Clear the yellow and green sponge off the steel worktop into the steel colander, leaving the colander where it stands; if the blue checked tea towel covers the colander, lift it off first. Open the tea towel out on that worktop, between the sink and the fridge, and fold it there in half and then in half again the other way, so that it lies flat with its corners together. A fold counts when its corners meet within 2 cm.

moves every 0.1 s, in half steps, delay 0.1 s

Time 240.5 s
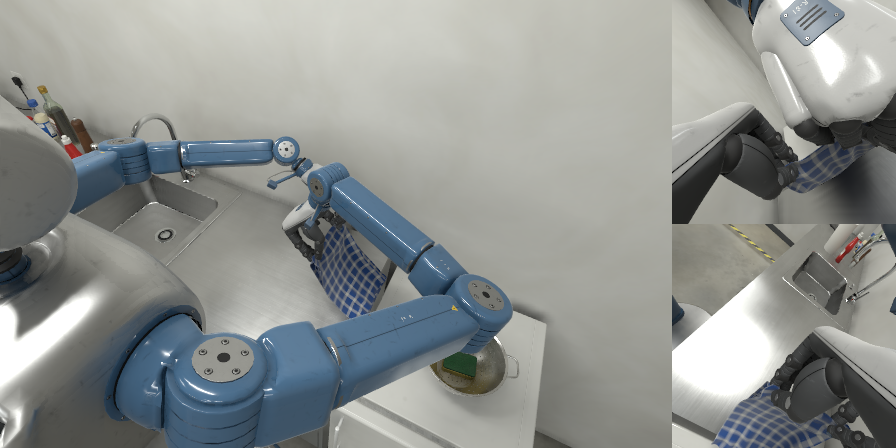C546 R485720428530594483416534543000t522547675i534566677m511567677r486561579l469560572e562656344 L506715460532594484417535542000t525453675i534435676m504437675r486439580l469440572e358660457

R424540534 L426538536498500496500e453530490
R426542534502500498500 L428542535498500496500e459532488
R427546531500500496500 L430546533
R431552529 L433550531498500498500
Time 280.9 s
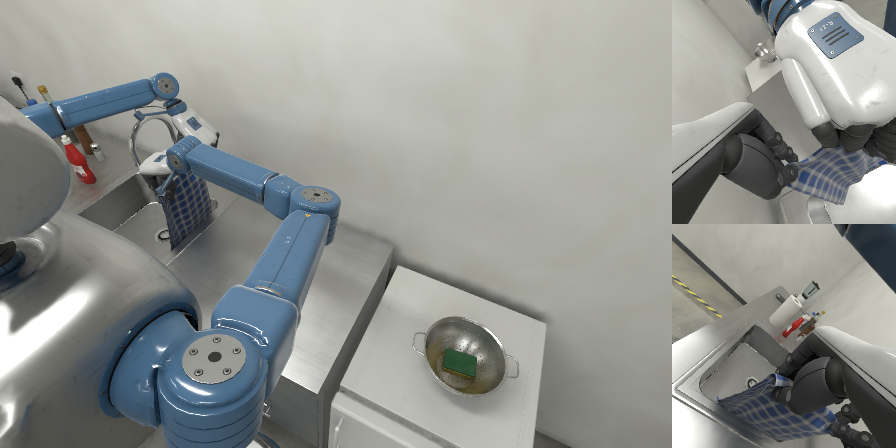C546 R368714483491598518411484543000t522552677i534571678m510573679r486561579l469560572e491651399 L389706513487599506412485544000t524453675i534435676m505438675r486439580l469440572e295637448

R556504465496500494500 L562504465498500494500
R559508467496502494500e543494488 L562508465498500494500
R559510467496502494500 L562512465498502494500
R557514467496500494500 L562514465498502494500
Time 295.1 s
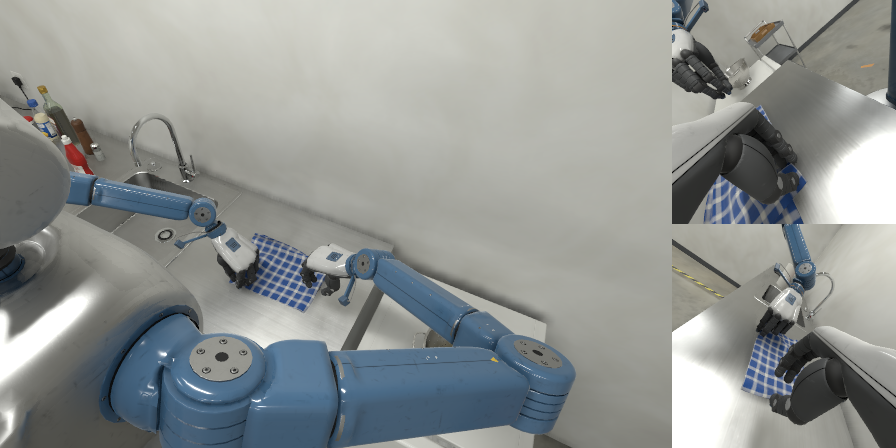C546 R493746416486598510421483559030t521541676i533592678m509592678r486557594l470556584e577649308 L426768439500600500416500555014t521464676i533430678m509427677r486443594l470444584e303666442

Lt501490499i499504499m500501500
Lt502476495i498508497m499505496r500499496l500500497
Lt503465490i496513494m499511493r500500496
Lt503469489i496512494m499512493r500500496l501500496
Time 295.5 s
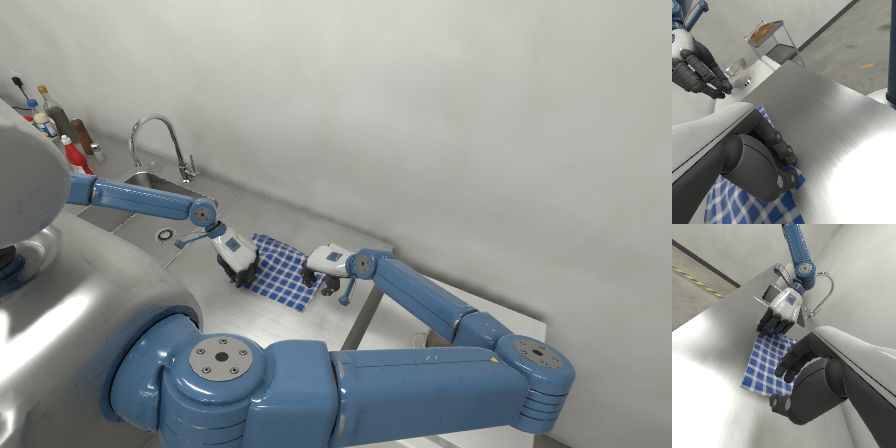C546 R493746417486598510421483559030t521541676i533592678m509592678r486557594l470556584e577649308 L426768439500600500416500555002t521456675i532435676m509431676r486443593l470444584e303666442

Li496512495r500500496l501499496
Lt503472490m497512494r500500496
Lt503471490m496513494r500499496l501499497
Lm498513494r500499496l500499497
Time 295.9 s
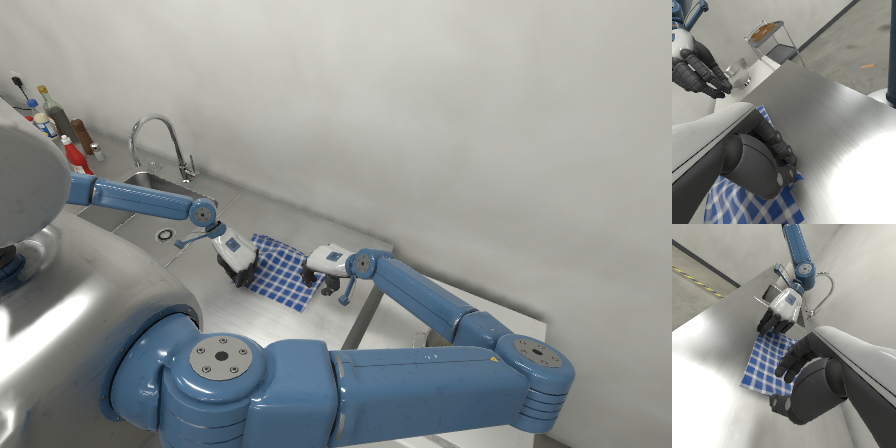C546 R493746417486598510421483559030t521541676i533592678m509592678r486557594l470556584e577649308 L426769439500600500416500555000t522452675i532434677m509432675r486443587l470443579e303666442

Lr500499496l500499497
Lr499499496l500499497
Lt503473490m501511494r499499497l500499497
Lr499499497
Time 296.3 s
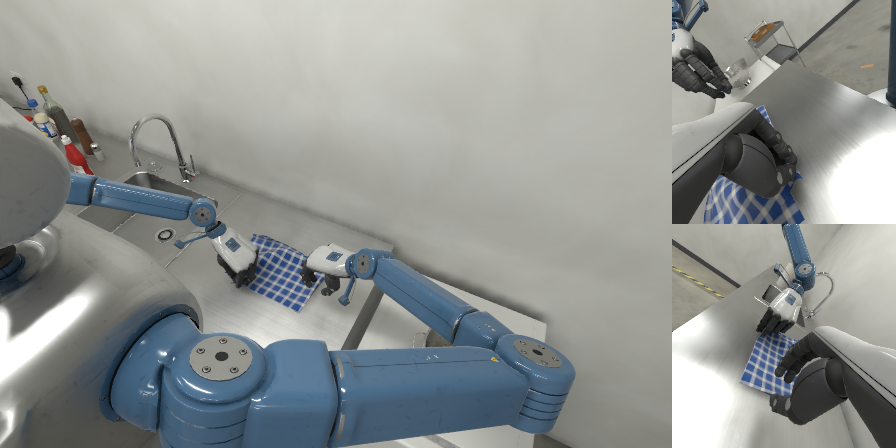C546 R493746417486598510421483559030t521541676i533592678m509592678r486557594l470556584e577649308 L426769439500600500416500555000t522450674i532433677m507435675r486442583l470442575e303666442

Lr500498498l500499498
hold
Lr500498499
R496498498 L498504498m503509495
R486502495500502500500 L498498498
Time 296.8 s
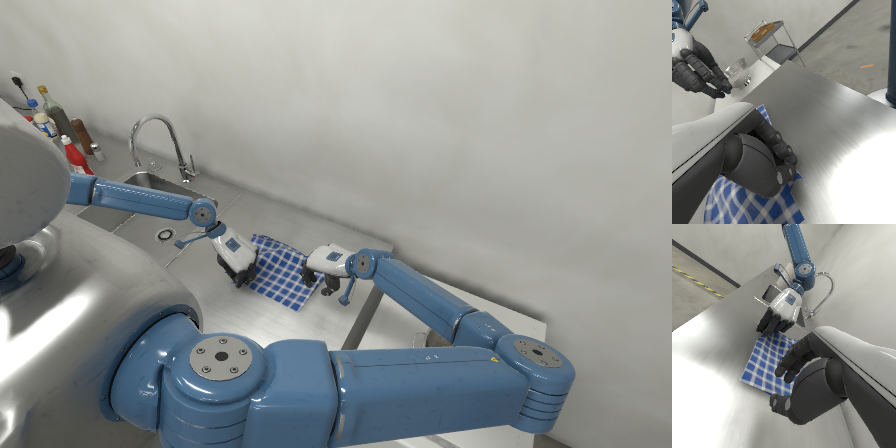C546 R493746417486598510421483559030t521541676i533592678m509592678r486557594l470556584e577649308 L426769439500600500416500555000t521449674i532433677m505437675r486440580l469441572e303666442

R471508489502506502500 L498492498
R459514486504508502500 L498484498t503473490
R451516480504508502500 L498478498
R447516480504508504500 L500478496
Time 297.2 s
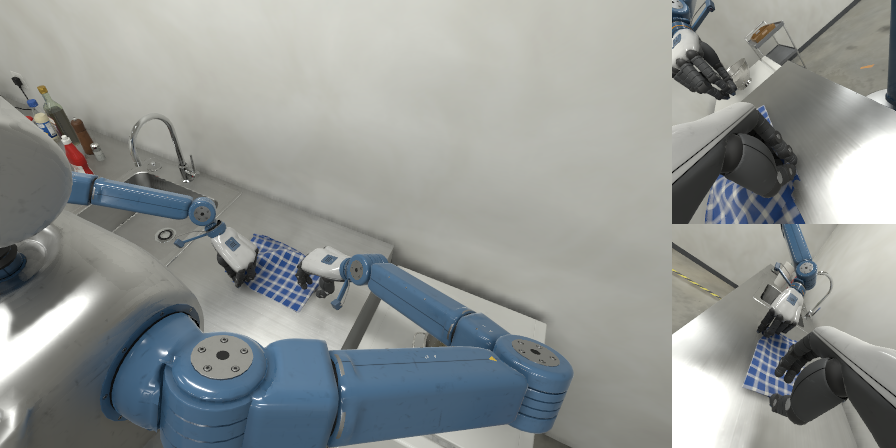C546 R488748415485598512424481562030t521541676i533592678m509592678r486557594l470556584e577650308 L426767439500600500416501555000t522449675i532433677m504437675r486439579l469441572e303666442

R447516480504508504500 L500478498
R449518482502508504500 L502478500
R447516482504508504500 L504478500
R447516482504510504500 L504478498
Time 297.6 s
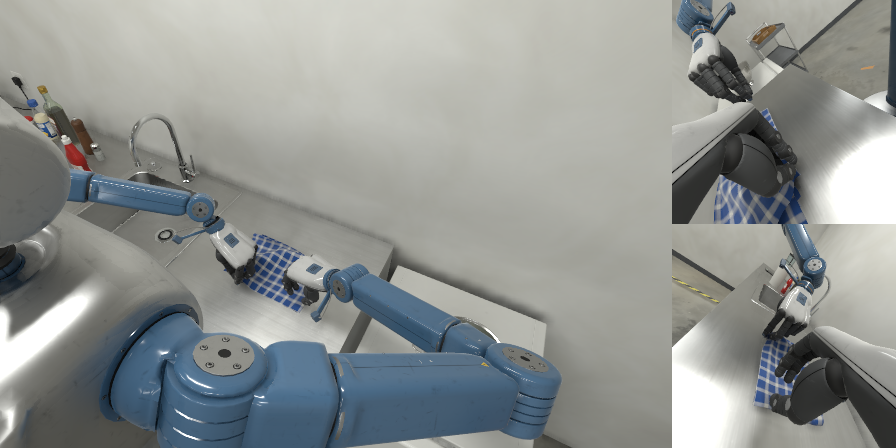C546 R477751412484598514428478566030t521541676i533592678m509592678r486557594l470556584e575657307 L426763439501600500416501554000t522449675i532433677m504437675r486439579l469441572e302664442

R449516482504510504500 L504478500
R459512484504508504500 L504480500
R471510487 L504484500
R484504493502502500500
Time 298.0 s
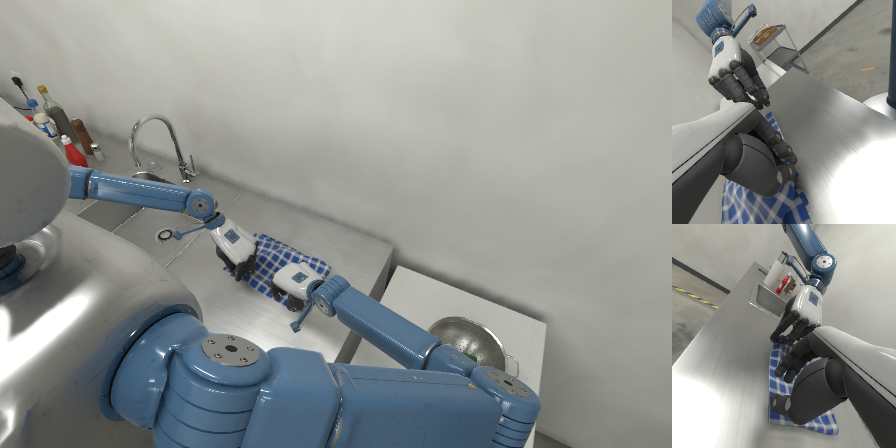C546 R467755409482597517433475570030t521541676i533592678m509592678r486557594l470556584e570670302 L427759439501600499416501555000t522449675i532433677m504437675r486439579l469441572e302662443

hold
hold
L500498498
hold
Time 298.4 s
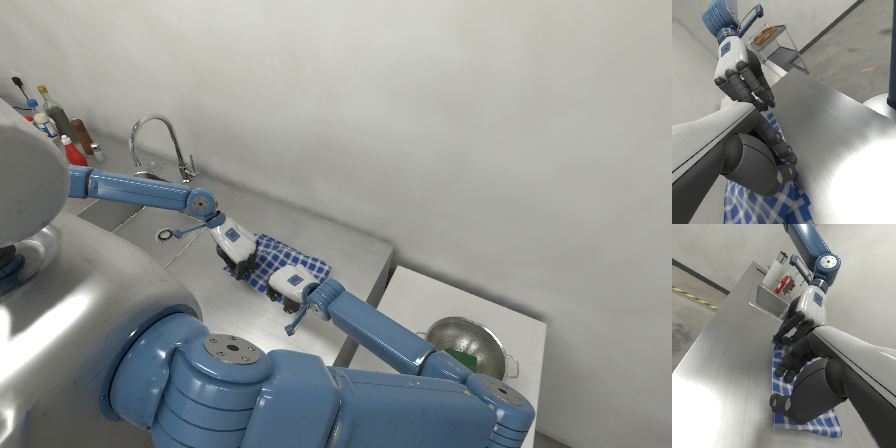C546 R465755408483597518434475571030t521541676i533592678m509592678r486557594l470556584e568672301 L427758439501600499416501555000t522449675i532433677m504437675r486439579l469441572e302662443

hold
L500498498
R498500498
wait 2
R500498498
hold
L502502502
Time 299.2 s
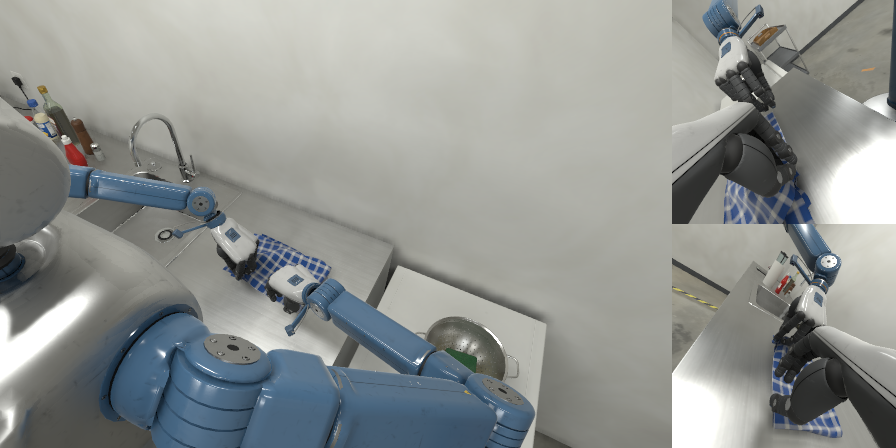C546 R465756408483597518434475571030t521541676i533592678m509592678r486557594l470556584e568672301 L427758439501600499416501555000t522449675i532433677m504437675r486439579l469441572e302662443

L511510512
L515516517
L517516519e528510509
L511512516t503477492i497511495m503507495r499500501l500500501e522506509
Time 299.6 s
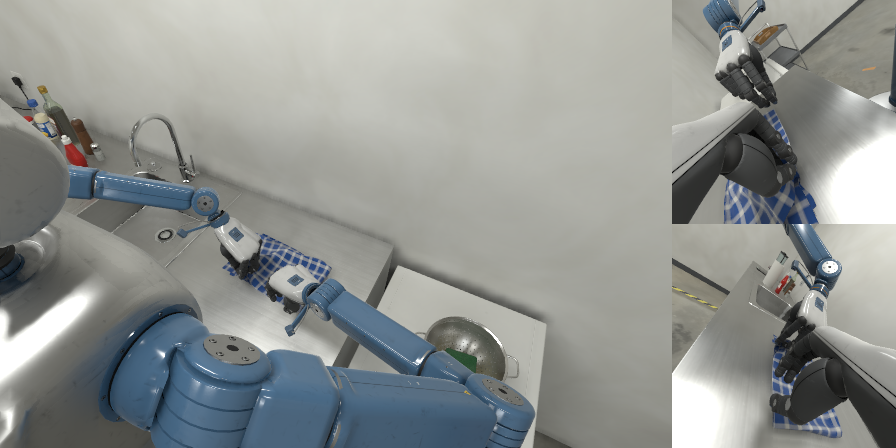C546 R465756408483597518434475571030t521541676i533592678m509592678r486557594l470556584e568672301 L430760442500600499416501555000t522449675i532433677m504437675r486439579l469441572e305664443

L506504506t501491497i501493502m504493500r500501502l501501502
Lt500507501i501481502m504476503r500502507l501503506
Lt499514502i501478501m502473502r500503512l501503510
Lt498517503i500479500m501476502
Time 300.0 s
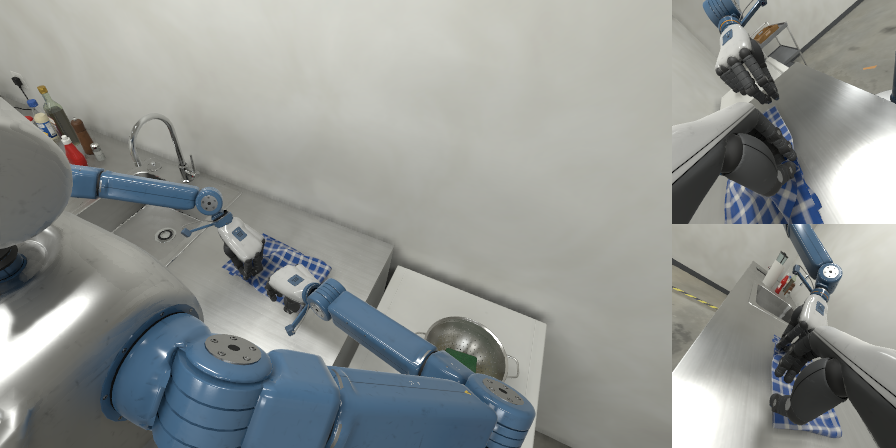C546 R465756408483597518434475571030t521541676i533592678m509592678r486557594l470556584e568672301 L431762444500600499416501555006t523449674i533421679m509421677r486441584l469443576e307664444

Lt499509502i500488499m500489501l501501505
Li500495499m500497500r500500503l501500502
Li500500499m500501500l501501502
hold
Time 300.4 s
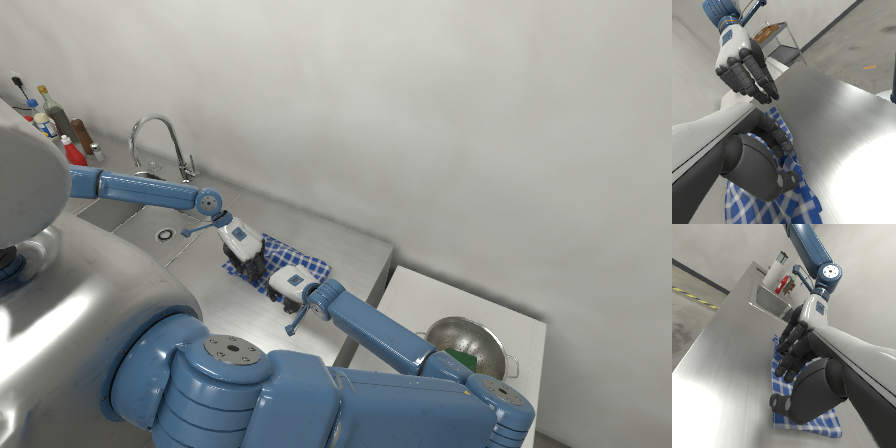C546 R465756408483597518434475571030t521541676i533592678m509592678r486557594l470556584e568672301 L431762444501600499416501555035t521462677i534406678m509405678r486443594l470445584e307664444

hold
R494494500e501494512 L498492498
R488486503e499496516 L498480498
R482480507 L500468500
R480478509 L498460500
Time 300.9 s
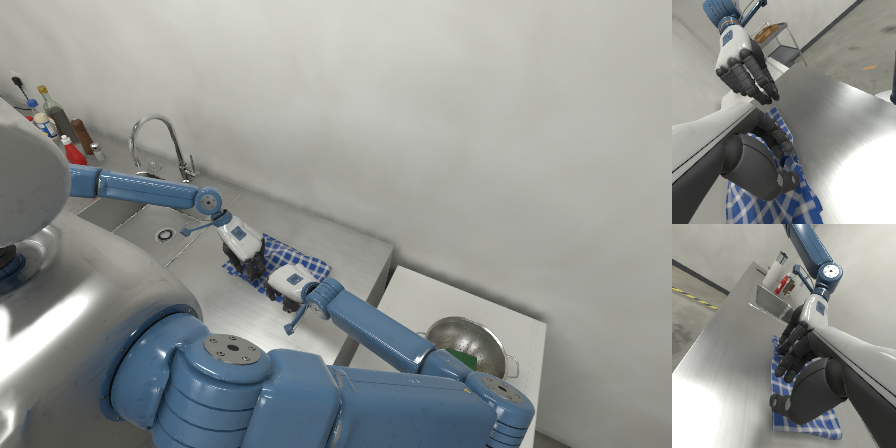C546 R463754409483597518434475571030t521541676i533592678m509592678r486557594l470556584e568672302 L431759444501600499416501555035t521462677i534406678m509406678r486443594l470445585e306663445

R478478509t500497500i500503499m500503500 L494456506t500502499i500497500m500497500
R478480511500502500500t500493500i500507499m500507500 L489458515500498500500t500506499i500493500m500493500
R473484517498508500500i500507500 L481464529500496500500t500507500i500492500m500492500
R465488524496518498500 L472470543500496500500i500495500m500495500
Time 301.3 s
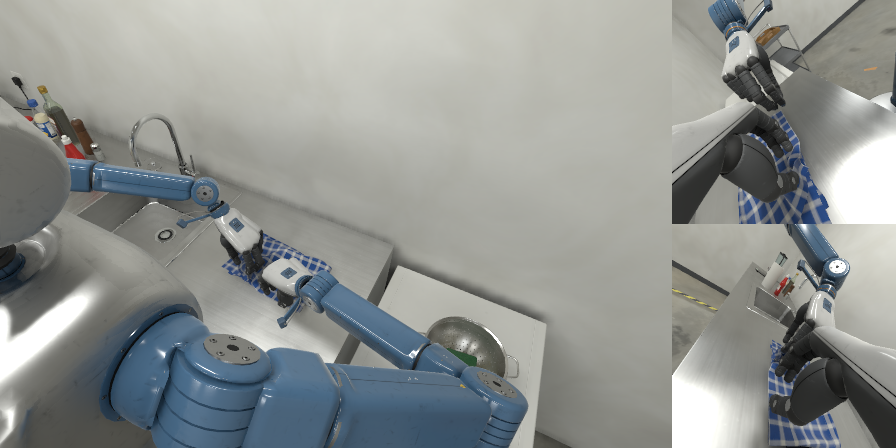C546 R460750411483597518434475571036t521538676i533595678m509595678r486557594l470556584e567674305 L430751446501600500416501554040t521464676i534403678m509403678r486443594l470445585e304660445

R457492532492526496500 L465472556500494500500
R450492540492530494500 L459474564500492500500
R446492547492534494500 L457476566500494500500e484478501
R444490549492536494500e423570568 L459476566500494502500
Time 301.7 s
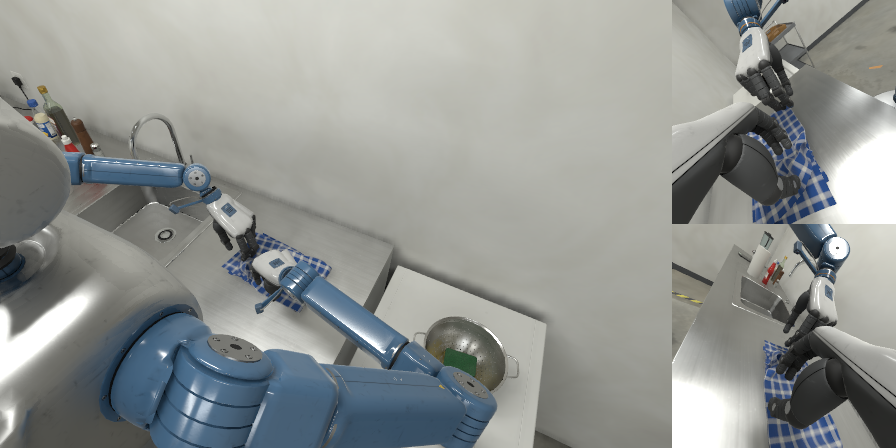C546 R452749418487598515447480582044t521534676i533599678m509599678r486557594l470556584e557687310 L423746457501600500414501550050t521469677i534398678m509398678r486443594l470445585e298656444

R446492549492534492500e417560574 L459478566500494502500
R448492551492534492500e412554576 L457480564500492502500
R448498549490534492500e408550576 L455484562
R448500549490534492500e406542579 L453486562
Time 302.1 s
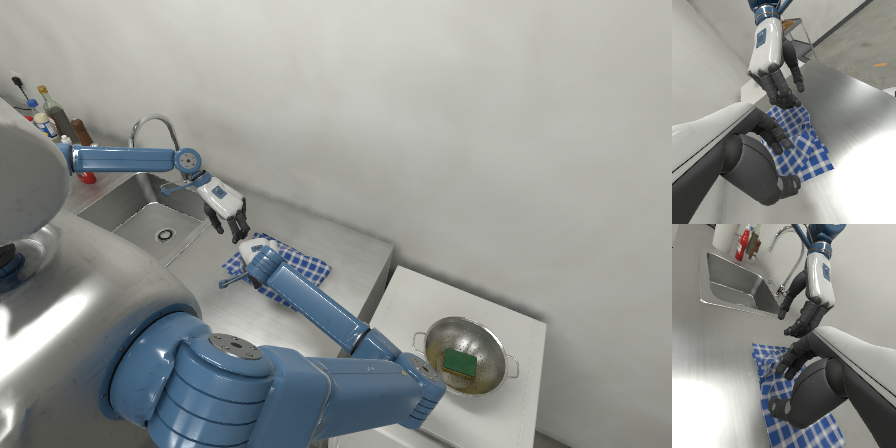C546 R441748429494599510469489594044t521534676i533599678m509599678r486557594l470556584e540701324 L413741472501600499411501546050t521469677i534398678m509398678r486443594l470445585e294651443

R449504555492534494500e401536575 L453490562500500500500
R447510563496536496500e397530571 L451494560
R445516567498536498500 L451498560
R447520571498536498500 L451496558
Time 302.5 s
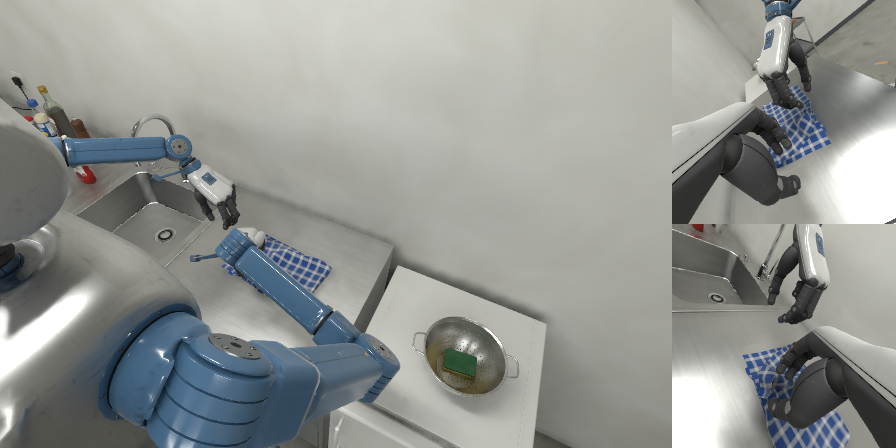C546 R430749441499600503494497600044t521534676i533599678m509599678r486557594l470556584e519709339 L403740486502600499411502546050t521469677i534398678m509398678r486443594l470445585e292649442

R449522568500534498500 L454498552
R453522564500532498500 L460498546
R461518554500528500500e416498548 L470498535
R472514539502520500500 L479496523
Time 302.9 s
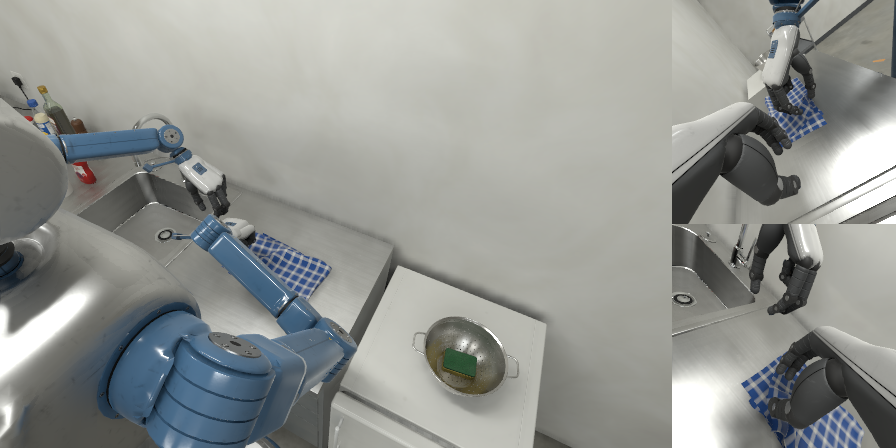C546 R417755458500600500522500598044t521534676i533599678m509599678r486557594l470556584e493712353 L391740499502600499411502546050t521469677i534398678m509398678r486443594l470445585e292649442

R485508521502512498500 L490496510
R496502506
L502496496
hold
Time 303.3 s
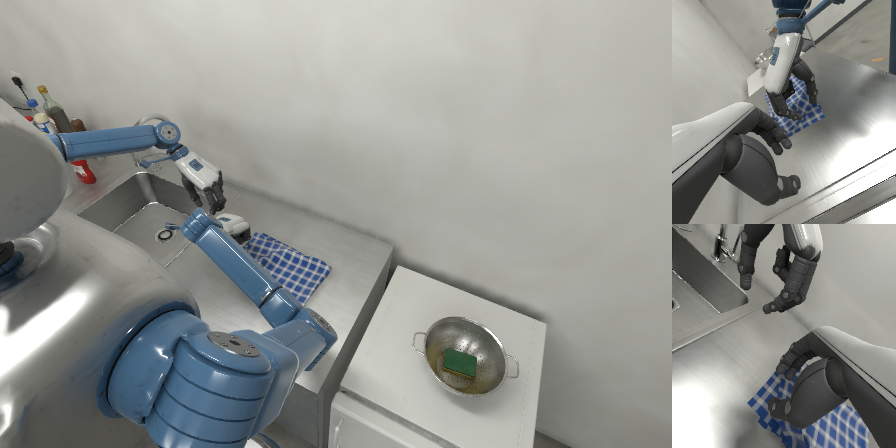C546 R414757462500600500529500596044t521534676i533599678m509599678r486557594l470556584e488711356 L389740502501600499411502546050t521469677i534398678m509398678r486443594l470445585e292649443

hold
hold
hold
R502498498
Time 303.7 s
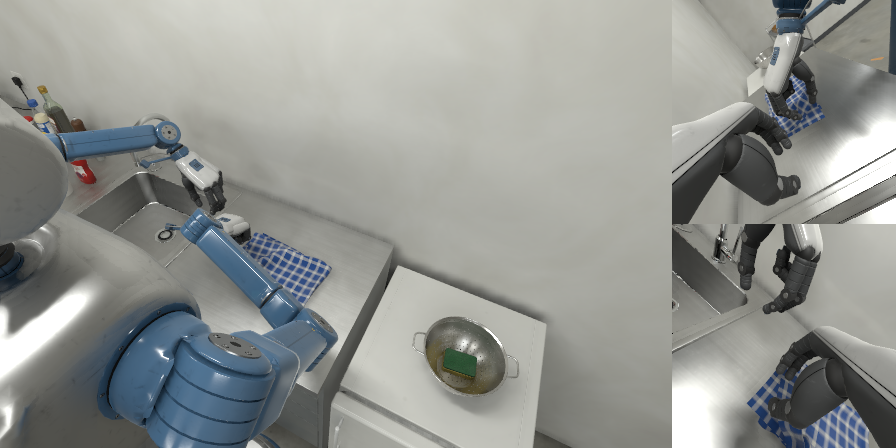C546 R414757462500600500529499596044t521534676i533599678m509599678r486557594l470556584e488711356 L389739502501600499411501545050t521469677i534398678m509398678r486443594l470445585e292649443

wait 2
R502496498
hold
R500500498
R498512500500506500500
